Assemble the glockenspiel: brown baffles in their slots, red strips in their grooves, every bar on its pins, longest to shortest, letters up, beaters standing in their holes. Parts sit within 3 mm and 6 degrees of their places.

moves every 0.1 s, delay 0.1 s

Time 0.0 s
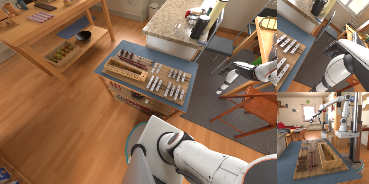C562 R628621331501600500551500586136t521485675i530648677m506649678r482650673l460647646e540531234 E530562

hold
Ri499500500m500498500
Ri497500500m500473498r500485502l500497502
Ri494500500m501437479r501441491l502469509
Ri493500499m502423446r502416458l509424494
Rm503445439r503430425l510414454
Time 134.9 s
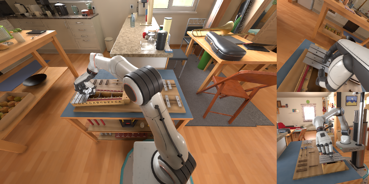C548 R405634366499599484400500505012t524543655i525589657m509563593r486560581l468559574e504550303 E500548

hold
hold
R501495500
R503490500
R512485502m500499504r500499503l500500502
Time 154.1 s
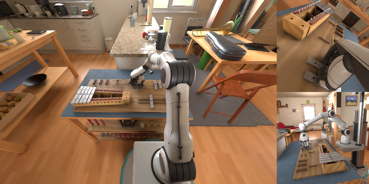C548 R498652403503600493400503503004t525547654i526584656m509561600r486557589l470556580e536553314 E500548

Rm500500496r500501496l500501497
Rm500500496r500501496l500500497
Rm500500496r500501496l500501497
Rm500501496r499501496l500501497
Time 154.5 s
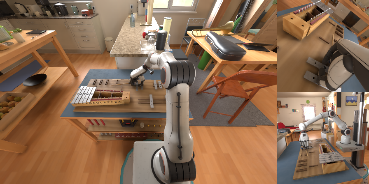C548 R498652403503600493400503503005t525547654i526584656m509562594r486558584l470558576e536553314 E500548

hold
Rm500502498r499502498l500501498
R500497499
R500492499
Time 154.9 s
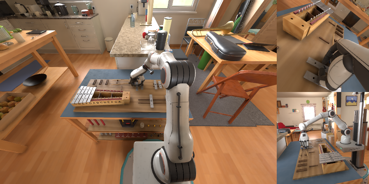C548 R498652403503600493400503503005t525547654i526584656m509563590r486559581l469559573e536553314 E500548

R500482499m500501499r500502499
R498472498
R487467492
R473468484
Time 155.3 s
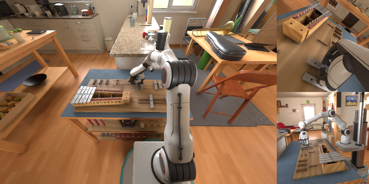C548 R498645402502600493400503503006t524547654i525584657m509564589r486561580l469559572e536551312 E500548

R462473479
R458478476
R457482475500501500500
R457483474
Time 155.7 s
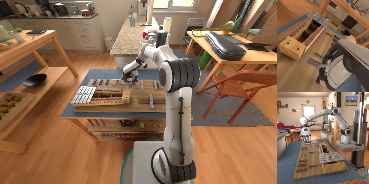C548 R483633399503600493400503502006t524547654i525584657m509565589r486561579l469559572e531545309 E500548

R457483474
R457482475
R457482475
R458483475
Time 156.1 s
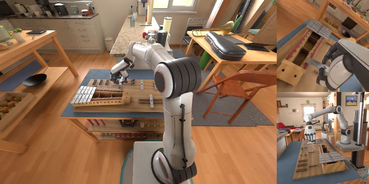C548 R463626388504600493400504503006t524547654i525584657m509565589r486561579l469559572e526541300 E500548

R457485475500501501500
R456487475
R456495474
R457503474
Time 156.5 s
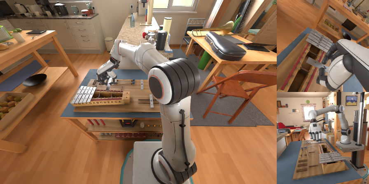C548 R443620377504600493400504504006t524547654i525584657m509565589r486561579l469559572e522540295 E500548

R461514477
R466521480
R477521486500501502500
R487516491
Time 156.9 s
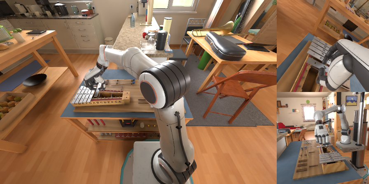C548 R425625367504600493400504504006t524547654i525584657m509565589r486561579l469559572e516541294 E500548

R495509496
hold
hold
hold
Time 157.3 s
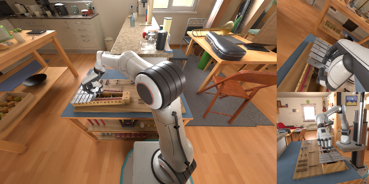C548 R421630365503600492400503505006t524547654i525584657m509565589r486561579l469559572e515541294 E500548

hold
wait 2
R501498500
hold
hold
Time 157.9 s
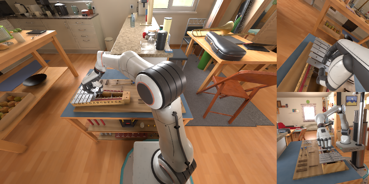C548 R421630365502600493400502505006t524547654i525584657m509565589r486561579l469559572e515541294 E500548

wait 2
R499500499t503512495i502490496
R497501499500501500500
R497501499
R497501499499501500500
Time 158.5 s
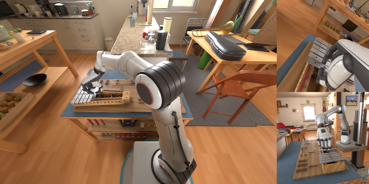C548 R421631365502600493400503505006t525548654i526585657m509565589r486561579l469559572e514541294 E500548

R497501499
R497501499
R499501499
R501502499
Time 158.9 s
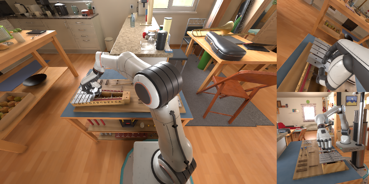C548 R419632365502600491400503506005t526548654i526585657m509565589r486561579l469559572e513542295 E500548

R501503499
R501504499
R501504499
R501504499
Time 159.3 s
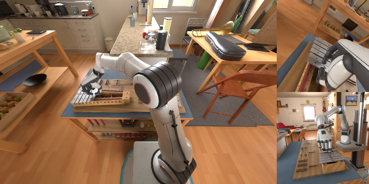C548 R419633365502600492400503506005t526548654i526585657m509565589r486561579l469559572e513542295 E500548

R501503499
R501498499
R501498499
hold
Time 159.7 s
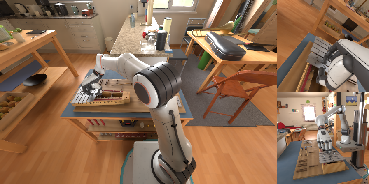C548 R419634365502600492400503506005t526548655i526585657m509565589r486561579l469559572e513542295 E500548

hold
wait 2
Rt501507497i501493496
Rt500502499i500498499
Rt500499500i500501500
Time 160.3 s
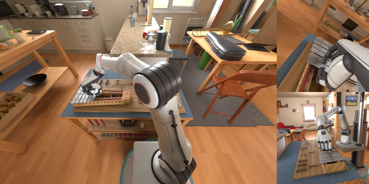C548 R419634365502600492400503506006t525548655i526585657m509565589r486561579l469559572e513542295 E500548

Rt500498500i500502500
Rt500497500i500503500
Rt500496500i499505500m500499502r500499502l500499502
R501499500t500496500i499506500m500499508
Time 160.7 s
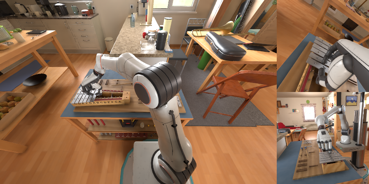C548 R419634365502600492400503506009t525545655i526587657m509565589r486561580l469559572e513542295 E500548

Rt499497500i499504499m500499508r500497508l501497507
Rm500500509r500498506l501499504
Rm500499508l501498507
R501498499m500499507r500500503l501499506
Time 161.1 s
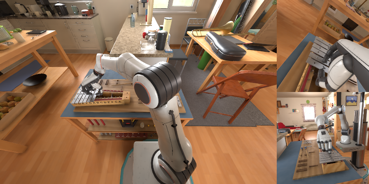C548 R419634365502600492400503506014t525542655i525592656m509563599r486558587l469557578e513542295 E500548

R501494499m500500503r500500503
R501489499m500500502r500500503
R500485499r500500503l500500501
R500485499r500500503
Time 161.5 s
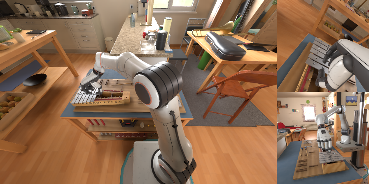C548 R419631365502600492400503506014t524542655i525592656m509562604r486558590l470556584e513542295 E500548

R501491499
Rr500499502
R501499500
hold
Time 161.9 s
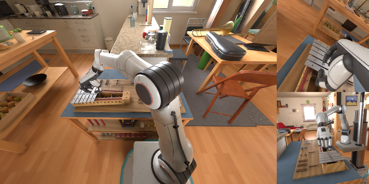C548 R419628365502600492400503506014t524542655i525592656m509562605r486557593l469556584e514542294 E500548

R503498500
R509497503499500500500t500503499i500497499m500500499r500500499
R517495508t500502500i500498500m500500501r499500500
R528492515498500500500t500504499i500497499m500500499r500500499l501500499
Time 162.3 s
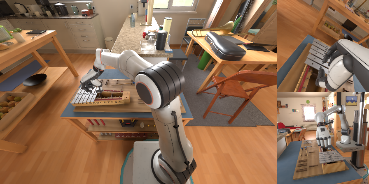C548 R422627366502600491400503506012t524543654i525591656m509562604r486557594l469556584e514541294 E500548

R537491519497500500500t500499501i500500501m500500501l501500500
R543492522497500500500t500500499i500498500
R546496523497499500500t500498501i500500501r500500501l500500501
R547500524497499499500t500500501
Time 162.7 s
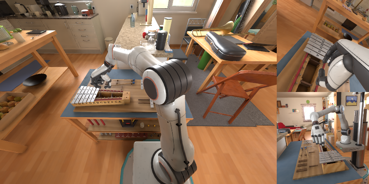C548 R438624375501599488400502506011t524544654i525590656m509562605r486557593l470556584e519541297 E500548

R546505524496500499500t500500501
R545509523496500499500
R545512523497500499500
R546513523497499499500
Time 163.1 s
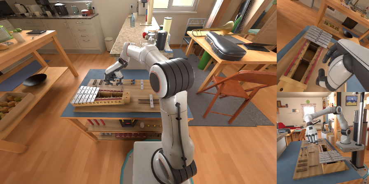C548 R458627385501598483400502506011t524543655i525590657m509562605r486557594l470556585e524543303 E500548

R545512523497499499500
R545513523497500499500
R545513523497500499500
R545513522497500499500
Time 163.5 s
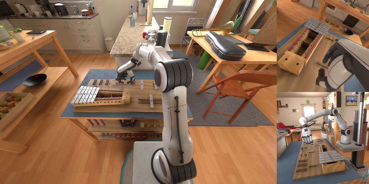C548 R478634391501598478400503506011t524543655i525590657m509562605r486557594l470556585e529549308 E500548

R545513522497500499500
R546513523497499499500
R544513523497499499500
R540513521497500499500
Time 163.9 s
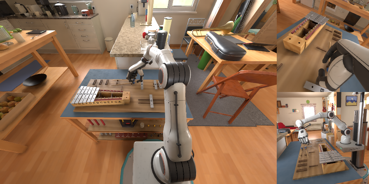C548 R498640401502597474400503505011t524543655i525590657m509562605r486557594l470556585e535557318 E500548

R534514517498500499500
R521515510
R509512504
R502507500
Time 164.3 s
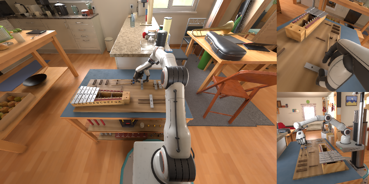C548 R510646407502596471400503505011t524543655i525590657m509562605r486557594l470556585e540566327 E500548

R500501499500500500500
hold
hold
hold
R501501499
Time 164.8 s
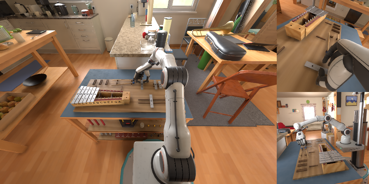C548 R510647407502596471400503505011t524543655i525590657m509562605r486557594l470556585e541567327 E500548

R502503498
R502505498
R501504499
R501504499
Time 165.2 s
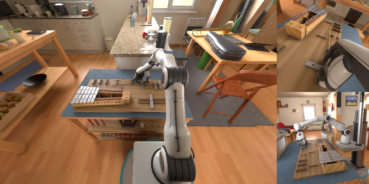C548 R510649407502596471400504505011t524543655i525590657m509562605r486557594l470556585e541567327 E500548

R500504499
R500505499
R500505499
R501504499
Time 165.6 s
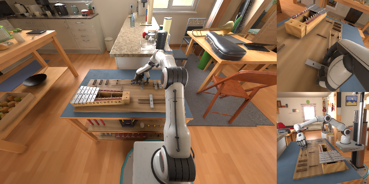C548 R510651407502596471400503505011t524543655i525590657m509562605r486557594l470556585e541568328 E500548

R501503499
hold
R501499499
hold
Ri500499500
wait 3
Rt500503500i500496500
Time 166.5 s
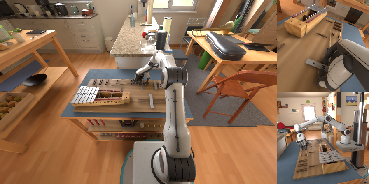C548 R510652407502596471400503505011t524544655i525590657m509562605r486557594l470556585e541568328 E500548

Rt500505500i500495500
Ri501495500
Rt500503500i501495500
Rt500498500i500498500
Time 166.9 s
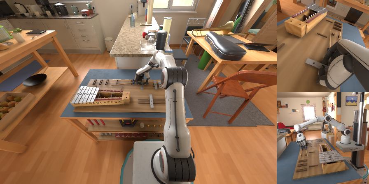C548 R510652407502596471400503505005t525548655i525585657m509562605r486557594l470556585e541568328 E500548

Rt500502498i500496498m500500499r500500498l501500499
R500500499t501507496i501493496m500500495r500500496l501500496
Rr500500496
R500500499t501510496i502491496m500500495r500500496l501501496
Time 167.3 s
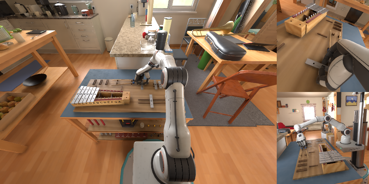C548 R510652406502596471400503505005t525547655i525584657m509562602r486557591l470556582e541568328 E500548

Ri502490496m500500496r500500496l501501496
R500501499t500507497i501494497m500500496r500500496
Rt500508497i501493497m500500496r500501496l500501497
Rt500509496i501492496m500500496r500501496l500501497
